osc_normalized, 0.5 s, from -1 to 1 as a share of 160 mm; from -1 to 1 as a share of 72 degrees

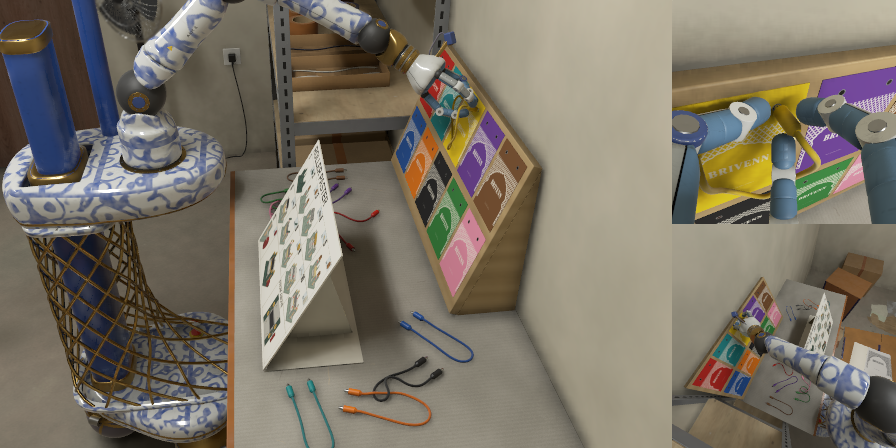R 777 -190 336, 76 -44 -48, -58 -79 -20, 21, tips 0 -19 147, 16 9 147, -16 9 147. Base. Camera 328 -1496 963, 10 81 -57, 99 -12 -1

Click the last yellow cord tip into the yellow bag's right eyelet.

[-0.015, -0.024, -0.013, 0.087, -0.112, 0.238, 0.71, 0.000, 0.000, 0.000, 0.000, 0.000, 0.000, 0.000, 0.000, 0.000, 0.000, 0.000, 0.000]
